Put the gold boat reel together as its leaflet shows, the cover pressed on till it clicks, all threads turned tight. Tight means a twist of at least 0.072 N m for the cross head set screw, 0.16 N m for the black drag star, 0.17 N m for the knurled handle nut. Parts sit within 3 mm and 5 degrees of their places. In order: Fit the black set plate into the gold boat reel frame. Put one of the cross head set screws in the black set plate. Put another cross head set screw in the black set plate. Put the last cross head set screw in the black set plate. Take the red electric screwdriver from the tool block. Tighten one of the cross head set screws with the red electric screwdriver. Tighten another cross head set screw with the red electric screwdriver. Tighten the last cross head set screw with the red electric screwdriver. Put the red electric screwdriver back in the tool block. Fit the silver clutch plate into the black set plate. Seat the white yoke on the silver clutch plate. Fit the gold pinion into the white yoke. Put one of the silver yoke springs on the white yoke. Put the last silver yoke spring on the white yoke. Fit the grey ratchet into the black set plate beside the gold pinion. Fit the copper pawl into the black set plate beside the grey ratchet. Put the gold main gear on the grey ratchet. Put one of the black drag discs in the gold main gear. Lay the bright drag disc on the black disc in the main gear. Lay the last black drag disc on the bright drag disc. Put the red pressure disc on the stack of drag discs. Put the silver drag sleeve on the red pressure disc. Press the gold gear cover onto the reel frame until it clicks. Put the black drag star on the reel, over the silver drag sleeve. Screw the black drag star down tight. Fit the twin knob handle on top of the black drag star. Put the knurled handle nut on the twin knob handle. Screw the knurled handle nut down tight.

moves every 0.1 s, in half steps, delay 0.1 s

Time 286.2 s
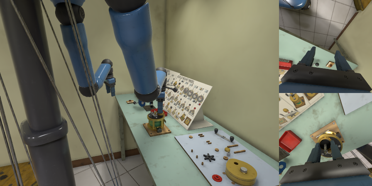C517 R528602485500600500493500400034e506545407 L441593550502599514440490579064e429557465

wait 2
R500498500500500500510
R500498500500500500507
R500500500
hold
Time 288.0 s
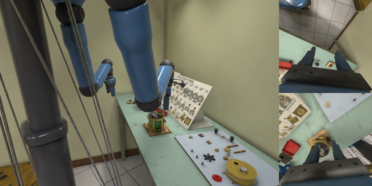C517 R536590467500600500479500402041e507550396 L441593550502599514440490579064e429557465

R539524407500522500500
R540524408498522499500
R539524409498522499500
R539524409500520500500
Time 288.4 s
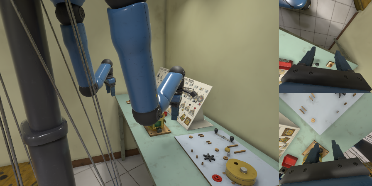C517 R545597443500600500461500408041e504557377 L441593550502599514440490579064e429557465

R540524408500520500500
R539524407498522499500
R539524407498522499500
R540524408498522499500
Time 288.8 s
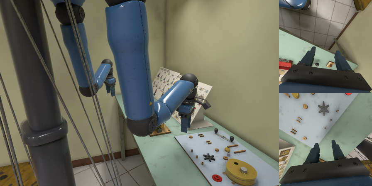C517 R553601425500600501448500414041e500558369 L441593550502599514440490579064e429557465

R540524408498520499500
R539524409498520499500
R539524409498522499500
R539524409498522499500
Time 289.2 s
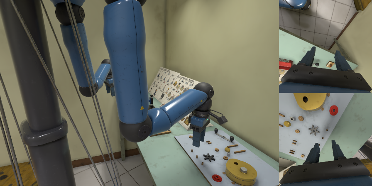C517 R562607404500600500435500424041e496559362 L441593550502599514440490579064e429557465

R536522415498520499500
R534518422498518499500
R528522437498514499500
R522528455498510499500
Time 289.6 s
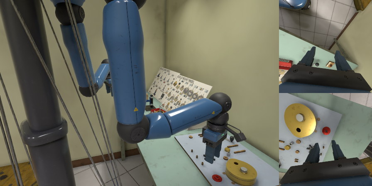C517 R569612386500600500424500435041e494559361 L441593550502599514440490579064e429557465

R514530471498506499500
R507528488
R502522497
R500510500500500500500
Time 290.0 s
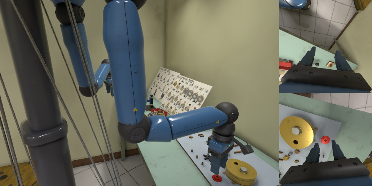C517 R572619381500600500422500438041e495559361 L441593550502599514440490579064e429557465

hold
hold
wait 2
R500510500500500500485
R501522498
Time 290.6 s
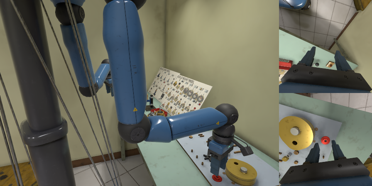C517 R572619381500600500422500438041e495559361 L441593550502599514440490579064e429557465

R501528498
R500526500
R500524500
R500520500
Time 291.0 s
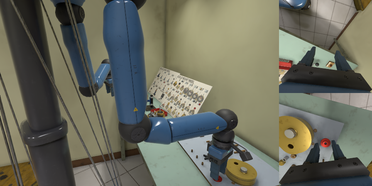C517 R572625381500600500422500438041e495559361 L441593550502599514440490579064e429557465

R500510500
hold
hold
R498500499500500500486
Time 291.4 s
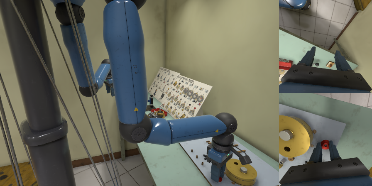C517 R572627381500600500422500438026e495559361 L441593550502599514440490579064e429557465

hold
hold
R500500500
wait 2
R499480502
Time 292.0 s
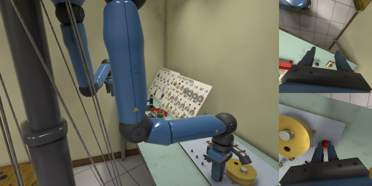C517 R572627381500600500422500438018e495559361 L441593550502599514440490579064e429557465

R497460510
R488458528500494500500
R479466548500490500500
R470470566500488500500
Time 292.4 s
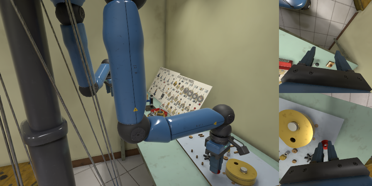C517 R570620385500600500424500436018e494559361 L441593550502599514440490579064e429557465

R465470579502486501500
R463470587502484501500
R461470593502482501500
R460468595502482501500
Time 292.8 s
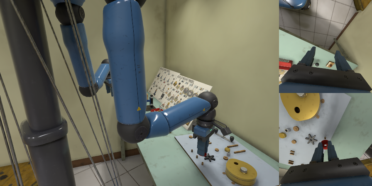C517 R561612406500600500433500426018e495559362 L441593550502599514440490579064e429557465

R461468593502484501500
R460468592502484501500
R460468595502482501500
R460468595499482502500
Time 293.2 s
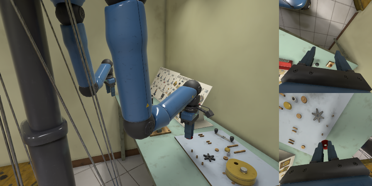C517 R552605427501600500443500418018e500558368 L441593550502599514440490579064e429557465

R461468593499482502500
R461468593502484501500
R460468592502484501500
R460466592502482501500
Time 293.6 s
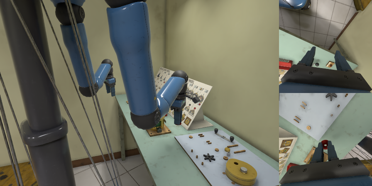C517 R545599445500600500453500412018e503557377 L441593550502599514440490579064e429557465

R461466593502482501500
R461468593500484500500
R461468591500484500500
R466472582502484501500
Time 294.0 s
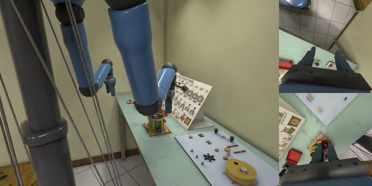C517 R536592466501600499465500406018e506552392 L441593550502599514440490579064e429557465

R469476572502486501500
R475480559502490501500
R480488546502492501500
R486502531500494500500
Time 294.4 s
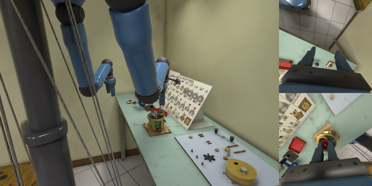C517 R529587481500600500474500403018e507546405 L441593550502599514440490579064e429557465

R493512517500496500500
R496510507
hold
hold
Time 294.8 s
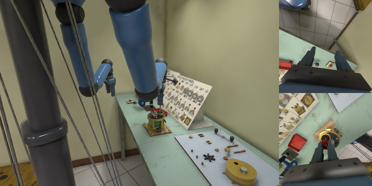C517 R528589485500600500477500403018e507544409 L441593550502599514440490579064e429557465

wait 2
R500500500
R500502500
R500506500
R500508500
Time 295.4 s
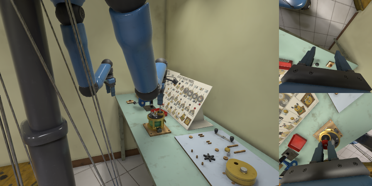C517 R528589485500600500476500403018e507544409 L441593550502599514440490579064e429557465

R500510500
R500510500
R500510500
R500510500
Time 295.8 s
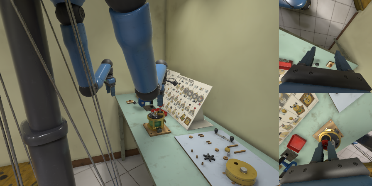C517 R528591485500600500476500403018e507544409 L441593550502599514440490579064e429557465

R501510498
R501510498
R500500500
hold
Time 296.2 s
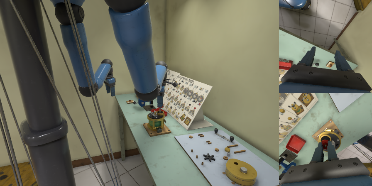C517 R528593484500600500476500403018e506544408 L441593550502599515440490579064e429557465

hold
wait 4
R502500501
R502502501
hold
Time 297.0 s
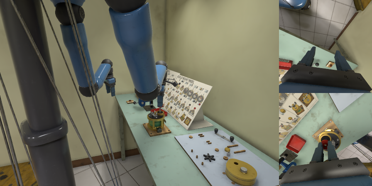C517 R528593485500600500476500403018e506544409 L441593550502599514440490579064e429557465

hold
R500500500
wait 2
R501500498
hold
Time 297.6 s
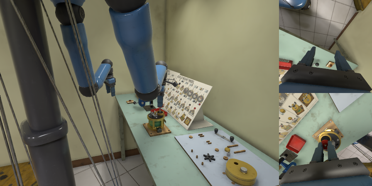C517 R528593485500600500476500403018e506544408 L441593550502599514440490579064e429557465

R503500499
hold
R502500501
R501500503
hold
R498500503
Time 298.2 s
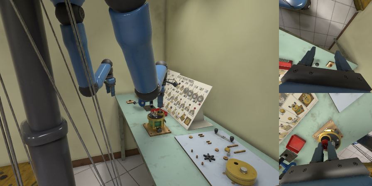C517 R528593485500600499476499403018e507544409 L441593550502599514440490579064e429557465

hold
R498498499
hold
R499500497
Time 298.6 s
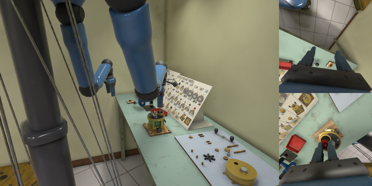C517 R528593485500600500476500403018e506544408 L441593550502599514440490579064e429557465

R502500497
R503502499
R502508501
R499510502
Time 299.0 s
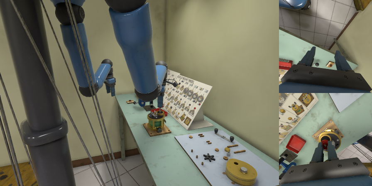C517 R528594485500600500477500403018e506544408 L441593550502599514440490579064e429557465

R500510500
R500510500
R500510500
R500510500
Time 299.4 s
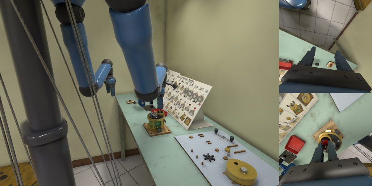C517 R528596485500600500476500403018e506544408 L441593550502599514440490579064e429557465

R500512500
R500510500
R500510500
R500510500
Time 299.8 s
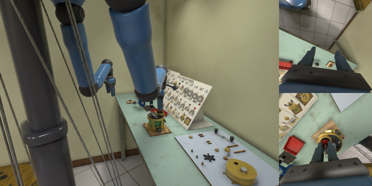C517 R528598485500600500476500403018e506544408 L441593550502599514440490579064e429557465

R500510500
R502510501
R502510501
R500510500
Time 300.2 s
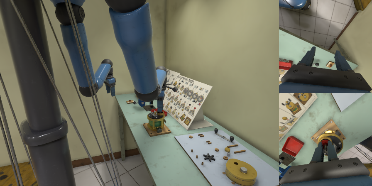C517 R528601485500600500476499403018e506544408 L441593550502599514440490579064e429557465

R500510500
R500508500
hold
hold
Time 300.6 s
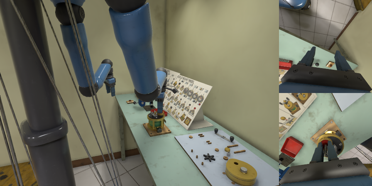C517 R528602485500600500476500403018e506544408 L441593550502599514440490579064e429557465

R500498500501500498510
R502498501501500498505
hold
hold
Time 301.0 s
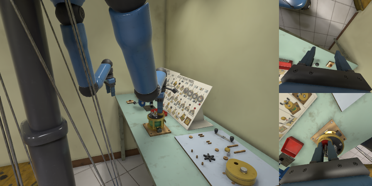C517 R528602485500600500476500403019e506545408 L441593550502599514440490579064e429557465

R500500500
R498488499
R498468499
R498452499
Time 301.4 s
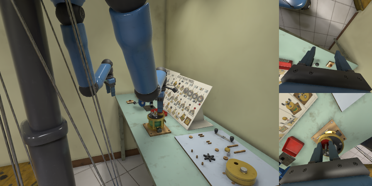C517 R528600485500600500476500403023e506545408 L441593550502599514440490579064e429557465

R500444500
R506450494
R515462486499502502514
R527480474499506502500
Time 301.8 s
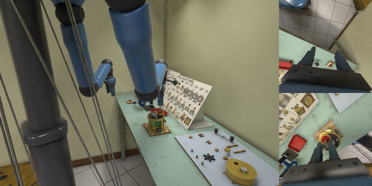C517 R529589484500600500476500403023e506544408 L441593550502599514440490579064e429557465

R535498465500508500500
R546512453500510500500
R557518443500512500500
R562524437500512500500
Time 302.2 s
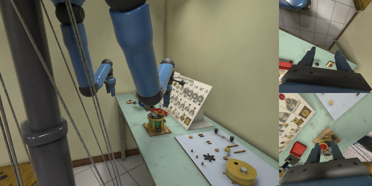C517 R538589475500600500470500405037e509547403 L441593550502599514440490579064e429557465

R567526433500512500500
R570528432498512499500
R570528432498514499500
R567528433500514500500
